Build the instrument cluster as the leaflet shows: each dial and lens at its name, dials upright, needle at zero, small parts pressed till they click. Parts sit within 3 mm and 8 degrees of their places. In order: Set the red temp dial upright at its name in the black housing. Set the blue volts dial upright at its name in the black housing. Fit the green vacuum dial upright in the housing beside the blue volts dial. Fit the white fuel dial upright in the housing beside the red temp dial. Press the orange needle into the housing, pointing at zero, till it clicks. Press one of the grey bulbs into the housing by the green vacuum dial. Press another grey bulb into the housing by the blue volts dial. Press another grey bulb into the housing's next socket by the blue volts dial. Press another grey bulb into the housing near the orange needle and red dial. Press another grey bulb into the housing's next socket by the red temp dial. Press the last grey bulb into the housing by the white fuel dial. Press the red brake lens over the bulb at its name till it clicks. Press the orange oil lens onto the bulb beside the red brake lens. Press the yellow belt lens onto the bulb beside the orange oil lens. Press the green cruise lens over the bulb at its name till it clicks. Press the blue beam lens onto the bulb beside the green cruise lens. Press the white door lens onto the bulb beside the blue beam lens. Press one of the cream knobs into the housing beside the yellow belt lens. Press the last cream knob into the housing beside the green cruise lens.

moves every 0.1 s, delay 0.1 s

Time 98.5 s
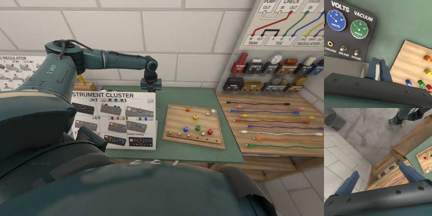C547 R638536230500600500415500552110e607499165 L484614378501600500600499493011e427537337 E531547

L448504508
L449506505
L449508502
L452510499
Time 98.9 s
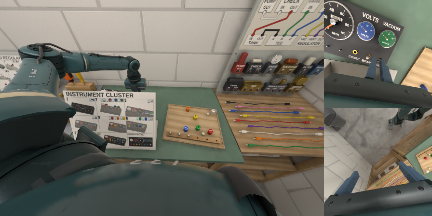C547 R638535230500600500415500552110e607499165 L462616381501600500600499493011e414537330 E531547

L457512497500500500500
L467515496
L478516497
L490510499
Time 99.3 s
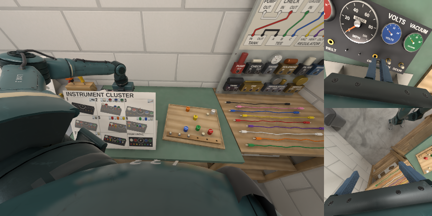C547 R638535230500600500415500552110e607499165 L445622380501600500600499493011e405539323 E531547

L497504500
hold
hold
L501502499
L501505499
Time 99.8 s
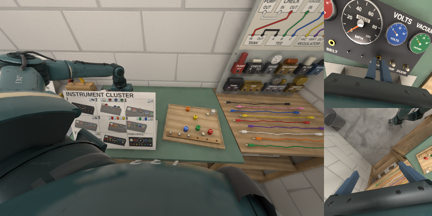C547 R638535230500600500415500552110e607499165 L444624380501600500600499493011e404540323 E531547

L501508500
L500509500
hold
L500502500
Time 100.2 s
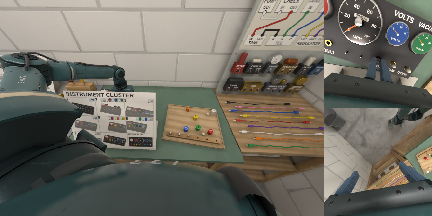C547 R638535230500600500415500552110e607499165 L444627379501600500600499493011e405541323 E531547

hold
hold
L500503500
L500507500
L500509500
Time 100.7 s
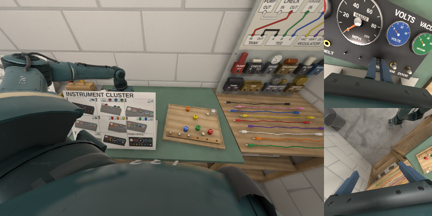C547 R638535230500600500415500552110e607499165 L444628379501600500600499493011e405541324 E531547

L500512500
L500515500
L500517500
L500519500
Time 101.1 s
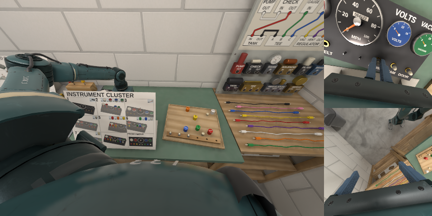C547 R638536230500600501415499552110e607499166 L444629380501600501600500493011e405541325 E531547

hold
L500512499
L500505499e501497502
L500500499e500496500
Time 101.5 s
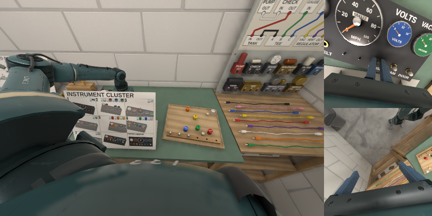C547 R638536230500600501415499552110e607499166 L444629380500600501600500493011e405542325 E531547

L500497499
hold
hold
hold
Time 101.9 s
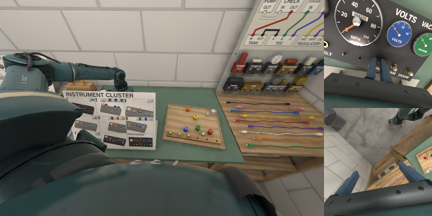C547 R638536230500600500415500552110e607499165 L444629379501600500600499493011e405541324 E531547

L500497500499500500510
L500497499499500500509
hold
L500499500
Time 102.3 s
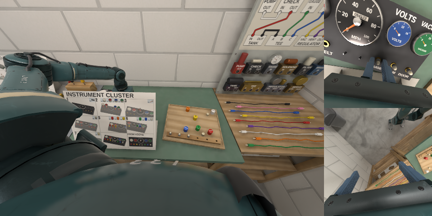C547 R638536230500600500415500552110e607499165 L444628379501600500600499493021e405541324 E531547

L500493501
L501481501
L508477501
L522481503
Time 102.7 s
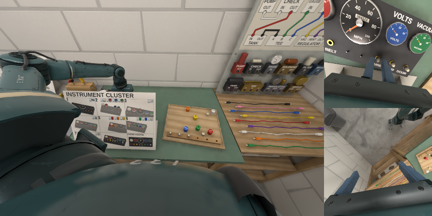C547 R638536230500600500415500552110e607499165 L444623380501600500600499493020e404540323 E531547

L538488504500500500505
L549493504
L555495500e531496522
L556497496
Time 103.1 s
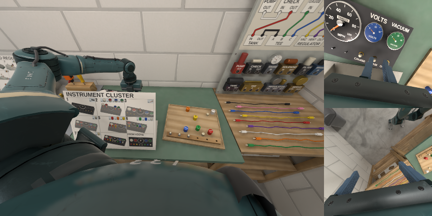C547 R638536230500600500415500552110e607499165 L461618381501600500600499493025e411539328 E531547

L556497492
L555499488
L554500484
L553500480e533499512
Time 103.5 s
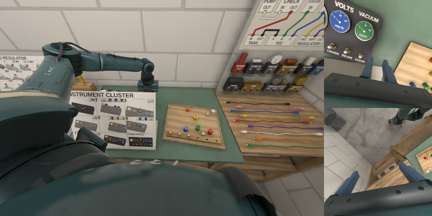C547 R638535230500600500415500552110e607499165 L485617377500600500600500493025e425538336 E531547

L551500476e533497510
L550501473e533498508
L547503469
L544504466
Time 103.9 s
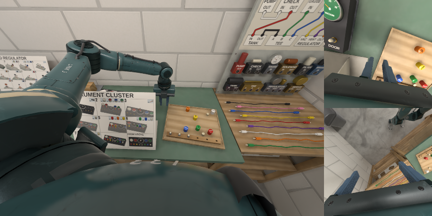C547 R638536230500600500415500552110e607499165 L506617366500600500600500493025e439537340 E531547

L542504462
L539505459e531501502
L535506457e532500501
L533508455
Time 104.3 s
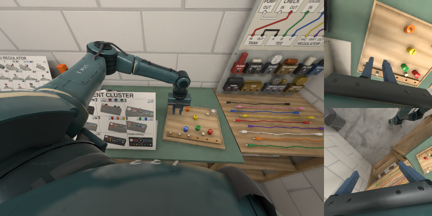C547 R638535230500600500415500552110e607499165 L524619350500600500600500493025e452539341 E531547

L528511455
L523513457
L517517464
L511519475
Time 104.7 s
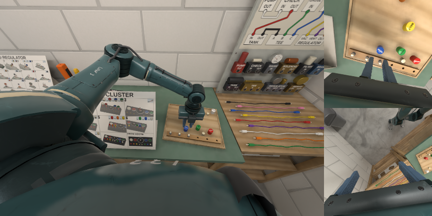C547 R638535230500600500415500552110e607498165 L535624331500600500600500493025e465540341 E531547

L505516486
L502508495
L500502499
hold
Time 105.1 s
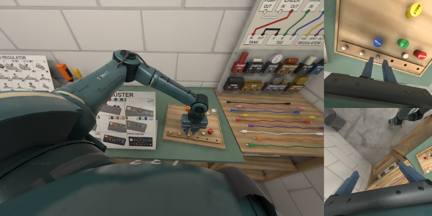C547 R638535230500600500415500552110e607498165 L537629326500600500600500493025e470544340 E531547

hold
L500508501
L499516501
L499516500
L500512499
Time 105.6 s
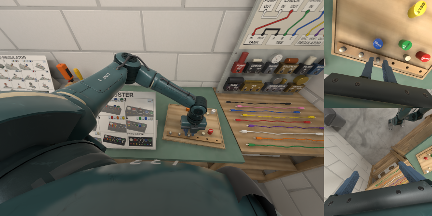C547 R638535230500600500415500552110e607498165 L537633326500600500600500493025e470546339 E531547

L500507500e503499499
Le503499499
hold
L500501499
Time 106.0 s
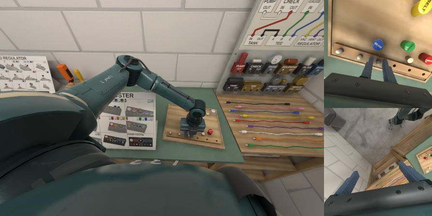C547 R638536230500600500415500552110e607499165 L537637326500600500600500493025e471548339 E531547

hold
L500500500500500500475
hold
hold
hold
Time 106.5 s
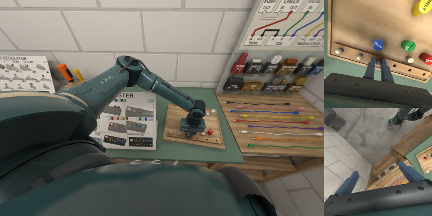C547 R638536230500600500415500552110e607499165 L537637326500600500600500493012e471549339 E531547

hold
hold
L500493500
L500481500
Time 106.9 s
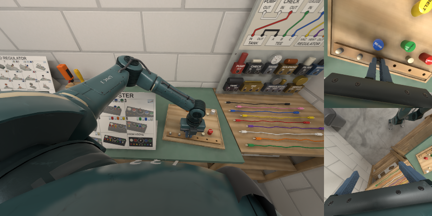C547 R638536230500600500415500552110e607499165 L537637326500600500600500493010e471549339 E531547

L499473505
L496472515500499500500
L490476528500498500500
L484480540500497500500
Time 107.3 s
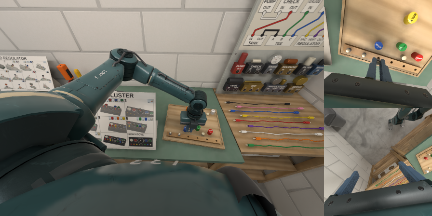C547 R638536230500600500415500552110e607499165 L536626331501600500600499494010e468543340 E531547

L479484546500496500500e475490503
L476487548500496500500e475490502
L473490547500497500500e476492502
L469493546500497500500
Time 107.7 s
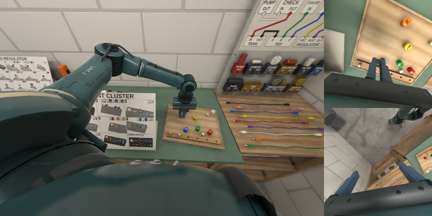C547 R638536230500600500415500552110e607499165 L526620350501600500600499499010e457540341 E531547

L467493543500497500500
L465494542501497501500
L462496540501496501500
L460497537500496500500e477498497
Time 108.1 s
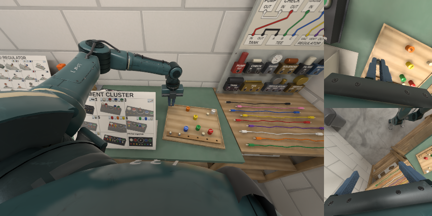C547 R638535230500600500415500552110e607499165 L512616368501600500600499504010e447538341 E531547

L457497534500497500500e476496496
L455497532501497500500
L453498529500496500500
L451499525500496500500
